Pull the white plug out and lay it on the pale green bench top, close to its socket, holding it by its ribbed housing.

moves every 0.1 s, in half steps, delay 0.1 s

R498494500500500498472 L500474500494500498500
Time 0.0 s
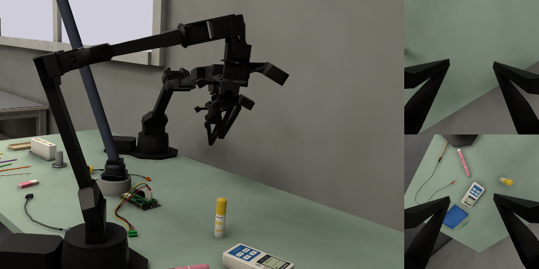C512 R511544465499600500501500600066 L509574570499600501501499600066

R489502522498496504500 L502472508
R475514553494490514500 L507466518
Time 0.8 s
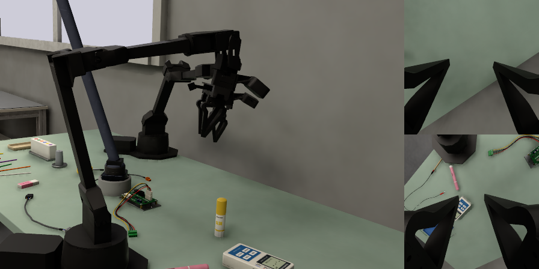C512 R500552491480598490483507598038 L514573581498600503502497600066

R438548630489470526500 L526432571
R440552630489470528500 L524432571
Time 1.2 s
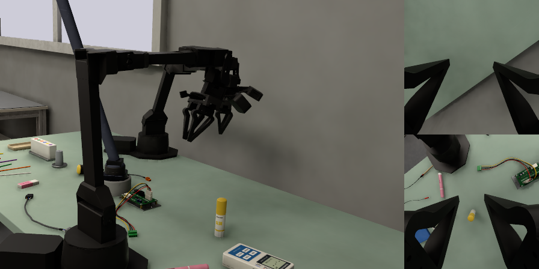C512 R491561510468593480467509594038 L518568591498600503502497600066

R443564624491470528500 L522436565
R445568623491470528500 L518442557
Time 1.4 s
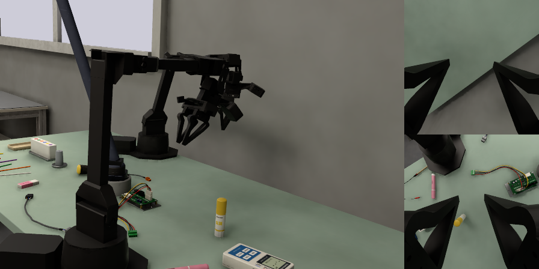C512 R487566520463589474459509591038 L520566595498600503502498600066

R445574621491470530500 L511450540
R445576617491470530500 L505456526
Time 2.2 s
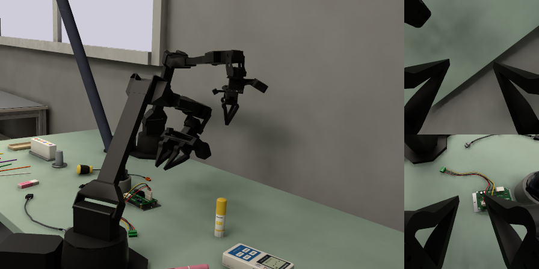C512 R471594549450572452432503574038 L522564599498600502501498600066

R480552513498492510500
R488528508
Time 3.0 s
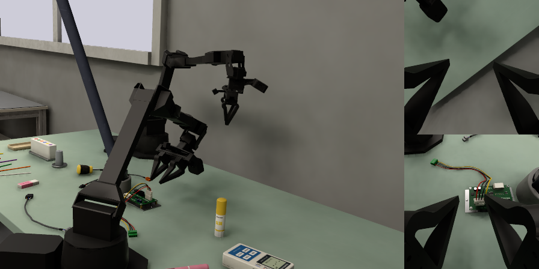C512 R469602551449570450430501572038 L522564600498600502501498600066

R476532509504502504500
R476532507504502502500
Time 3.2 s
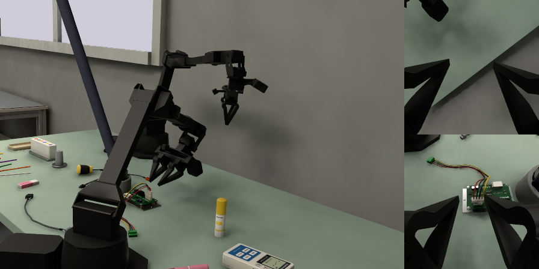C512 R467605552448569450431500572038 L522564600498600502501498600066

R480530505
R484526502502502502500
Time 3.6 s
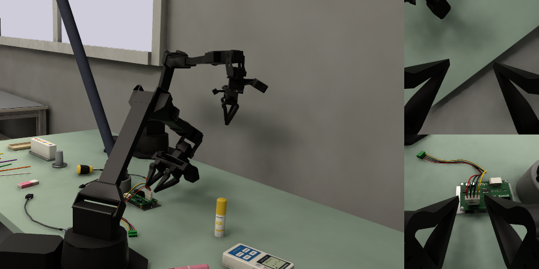C512 R465610552447570451432499573038 L522564600498600502501498600066

R494506500
hold
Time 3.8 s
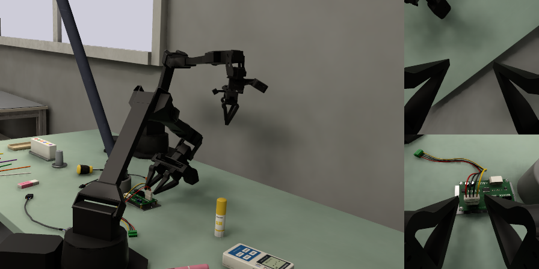C512 R465610552447569452432499573038 L522564600498600502501498600066

hold
R496498500502500500462
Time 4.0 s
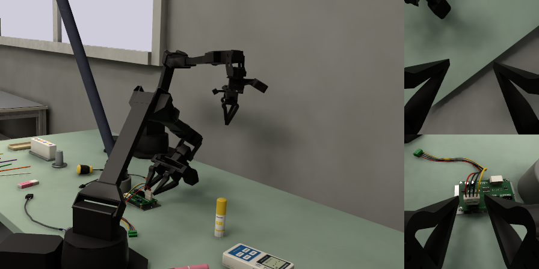C512 R465611552447569452432499573038 L522564600498600502501498600066

hold
hold
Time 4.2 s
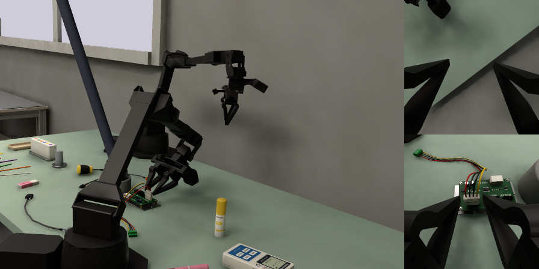C512 R465611552447569452432499573025 L522564600498600502501498600066

hold
R498494502
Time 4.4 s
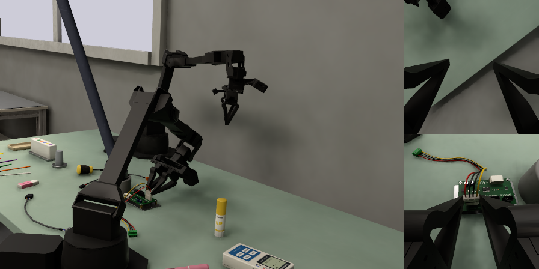C512 R465611552447569452432499573023 L522564600498600502501498600066

R498478506504498500500
R500454512508500498500
R500436514510500496500
R500422514
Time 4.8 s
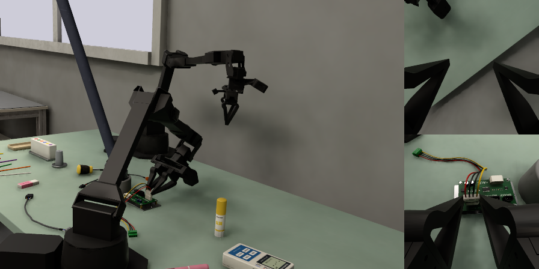C512 R465611552447569451432499573023 L522564600498600502501498600066

R498412514
R498406512
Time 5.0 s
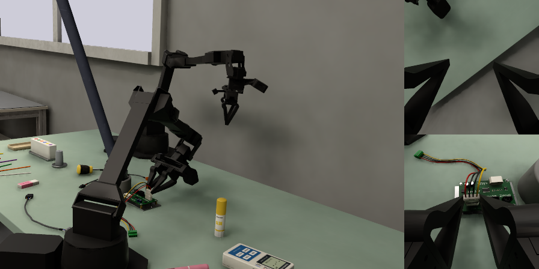C512 R465609552447569451432500573023 L522564600498600502501498600066

R498410512
hold
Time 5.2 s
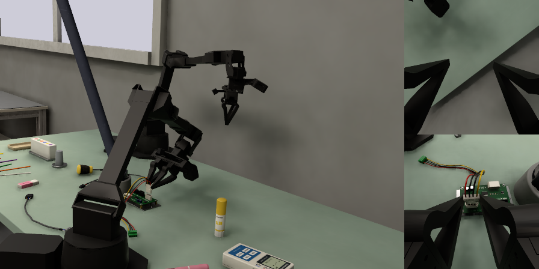C512 R464604552447569451432499573023 L522564600498600502501498600066

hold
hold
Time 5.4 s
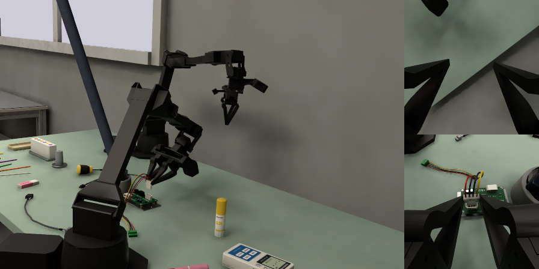C512 R464603552447569451432499573023 L522564600498600502501498600066

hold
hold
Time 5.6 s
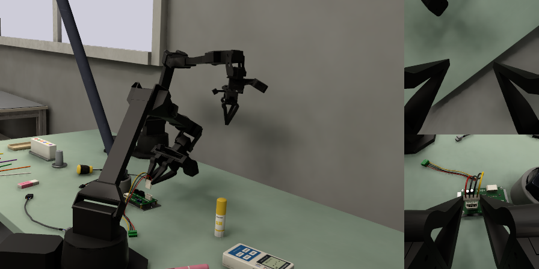C512 R464603552447569451432499573022 L522564600498600502501498600066

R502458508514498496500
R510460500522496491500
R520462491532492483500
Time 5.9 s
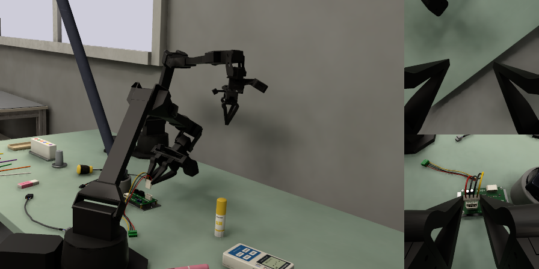C512 R464603552447570452432499573022 L522564600498600502501498600066

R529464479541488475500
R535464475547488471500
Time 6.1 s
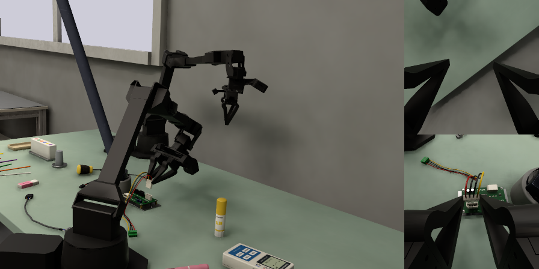C512 R466603551451574455430497571022 L522564600498600502501498600066

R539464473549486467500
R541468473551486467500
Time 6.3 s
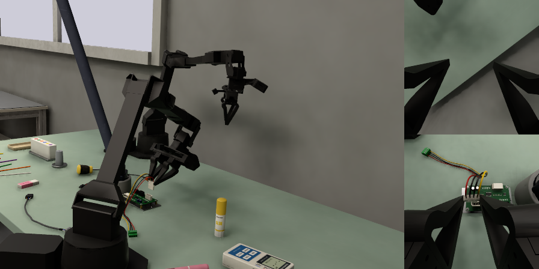C512 R468603549458582461427495568022 L522564600498600502501498600066

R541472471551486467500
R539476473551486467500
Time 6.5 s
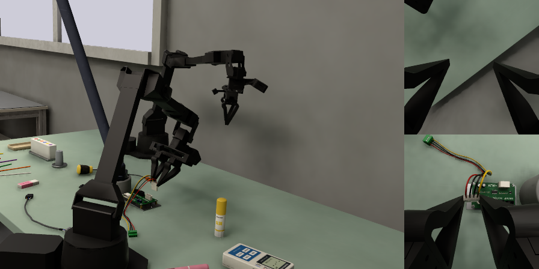C512 R471602547466589469424493564022 L522564600498600502501498600066

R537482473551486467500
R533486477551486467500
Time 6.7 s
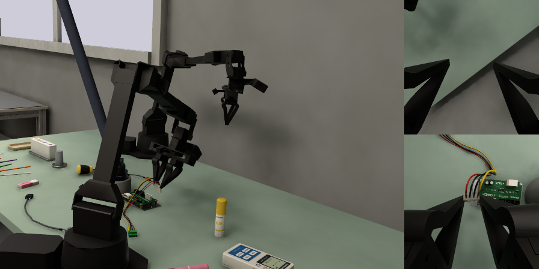C512 R473603544474594479420492560022 L522564600498600502501498600066

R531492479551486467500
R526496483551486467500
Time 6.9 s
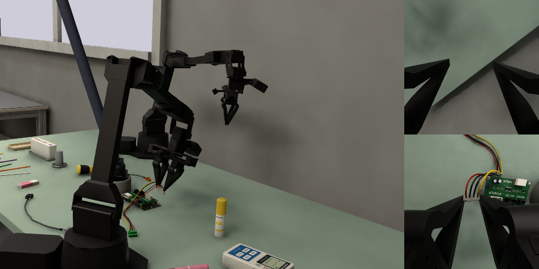C512 R476604542483598489417491556022 L522564600498600502501498600066

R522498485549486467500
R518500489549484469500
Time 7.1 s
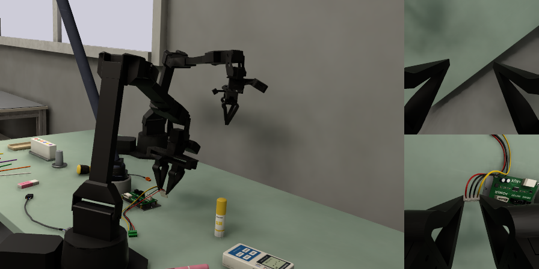C512 R477605540491600500415492551022 L522564600498600502501498600066

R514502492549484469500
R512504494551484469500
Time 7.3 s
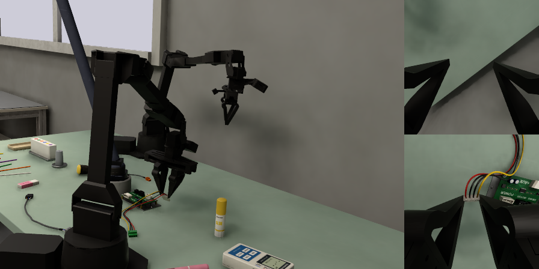C512 R479607539498599511412493547022 L522564600498600502501498600066

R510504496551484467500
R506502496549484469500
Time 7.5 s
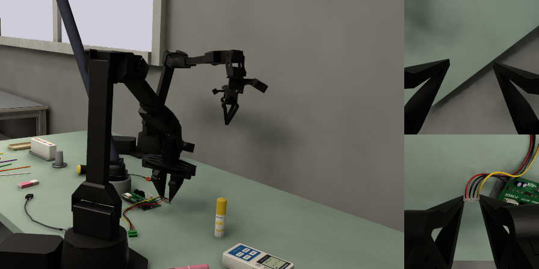C512 R479609538505597523410495542022 L522564600498600502501498600066

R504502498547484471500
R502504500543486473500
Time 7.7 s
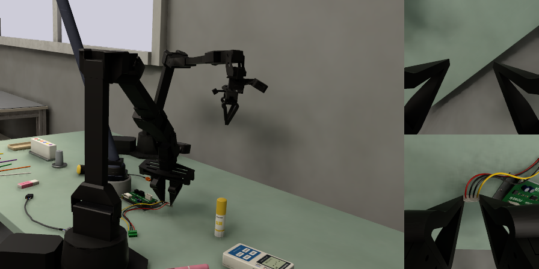C512 R480611538511593534408497538022 L522564600498600502501498600066

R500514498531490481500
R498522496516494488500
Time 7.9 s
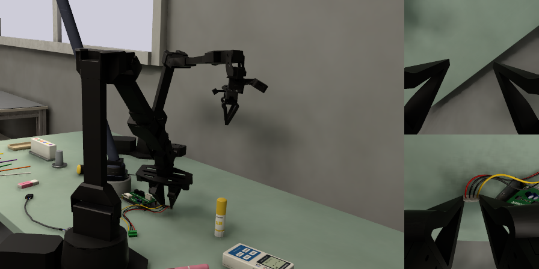C512 R480613537516589543406500535022 L522564600498600502501498600066

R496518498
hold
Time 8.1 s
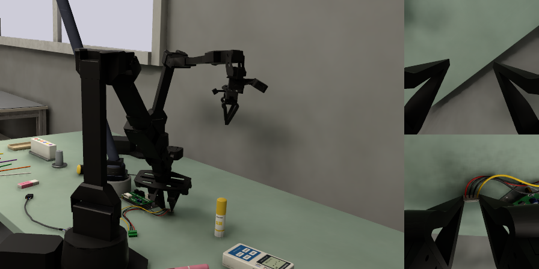C512 R480614537518586548406501534022 L522564600498600502501498600066

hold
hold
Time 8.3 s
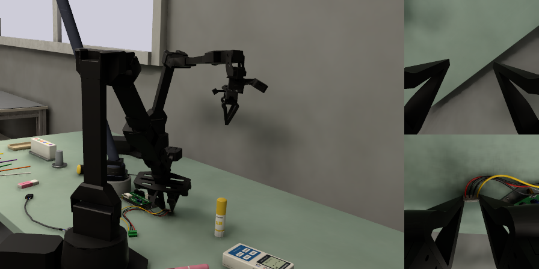C512 R481614537519585549406502534022 L522564600498600502501498600066

R494508494498498502540 L496464506
R494500494496498502540
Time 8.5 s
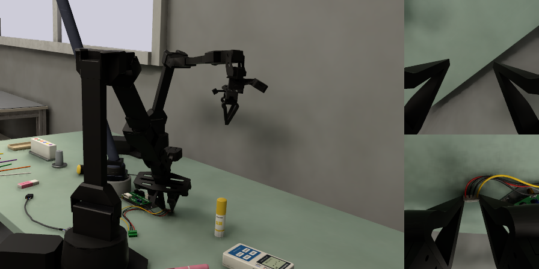C512 R481614537519585549406502534023 L522564600498600502501498600066

R494476492498498502538
R494452488
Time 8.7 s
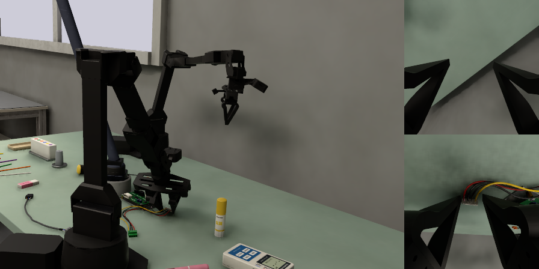C512 R480615536518586547405502533041 L522564600498600502501498600066

R494416488
R494388488
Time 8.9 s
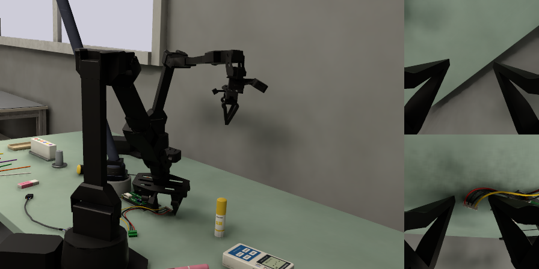C512 R479613535517588545405501532059 L522564600498600502501498600066

R496374488
R496376488
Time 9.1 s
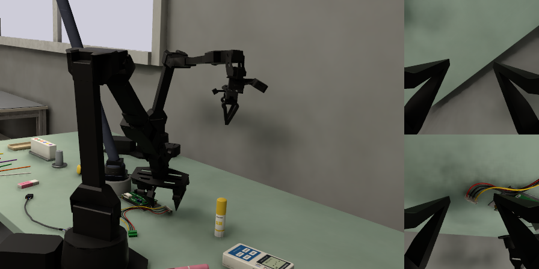C512 R478606533516588545405501532066 L522564600498600502501498600066

R498392492
R498414494
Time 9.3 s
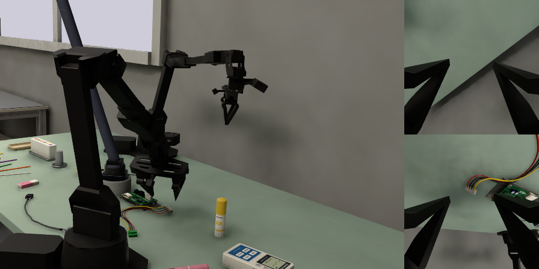C512 R478599531516588545405501532066 L522564600498600502501498600066

R500438500
hold
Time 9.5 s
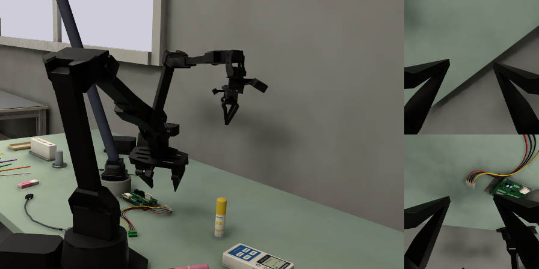C512 R477594530516588545405501532066 L522564600498600502501498600066

R502468508508500496500
L496464506
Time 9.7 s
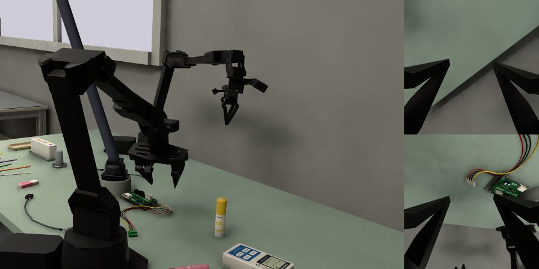C512 R477593530516588545405501532066 L522564600498600502501498600066

hold
hold
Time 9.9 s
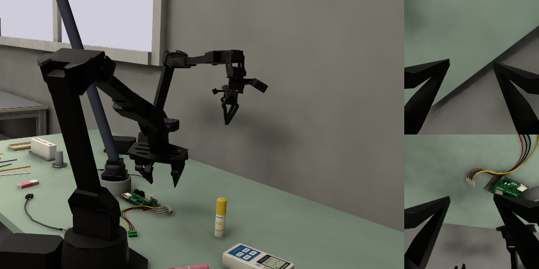C512 R477592530517588545405501533066 L522564600498600502501498600066

hold
hold
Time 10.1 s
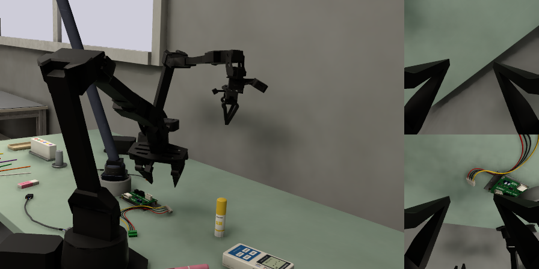C512 R477592530517588545405501533066 L522564600498600502501498600066

hold
hold
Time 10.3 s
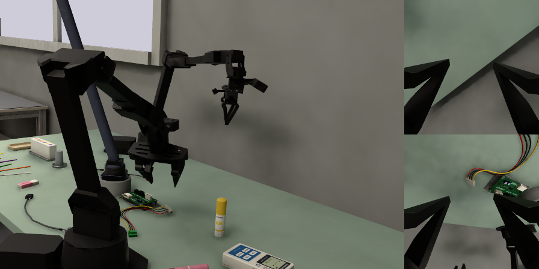C512 R477592530517588545405501533066 L522564600498600502501498600066

hold
hold
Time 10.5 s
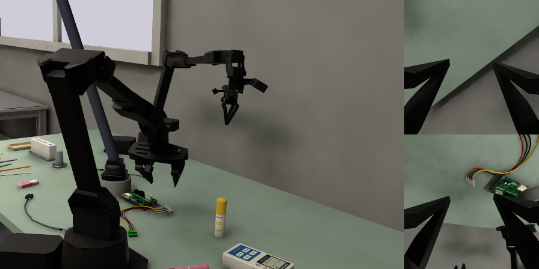C512 R477592530517588545405501533066 L522564600498600502501498600066

R502476508
hold
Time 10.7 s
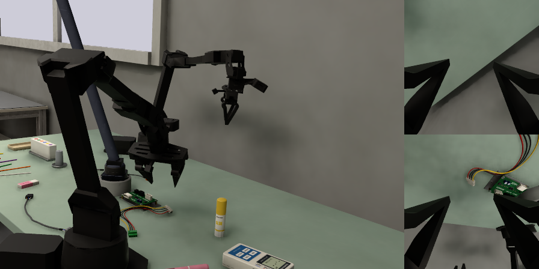C512 R477592530517588545405501533066 L522564600498600502501498600066

hold
hold
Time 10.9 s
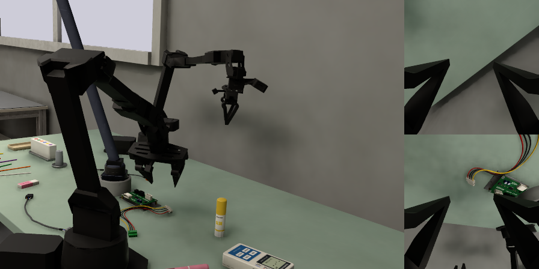C512 R477592530517588545405501533066 L522564600498600502501498600066

hold
hold
